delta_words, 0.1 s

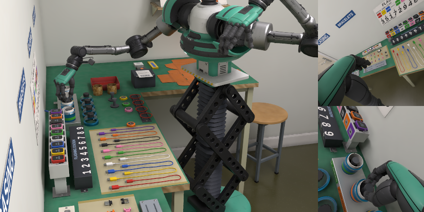R -420 732 1794, 0 100 0, -60 0 -80, 16, tips 15 30 125, 24 60 126, 6 62 126, -10 42 57, -22 42 51. L 247 355 1303, 0 100 0, 88 0 47, 96, tips 15 12 123, 21 -106 124, 4 -106 125, -13 -107 122, -28 -104 102. Base. Camera 1634, 0 39 92, 100 0 0

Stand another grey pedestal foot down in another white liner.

R right 0 tipaway 0 close 15t500507498i500496499m500496498r500499500l500500500 L right 0 B500500500
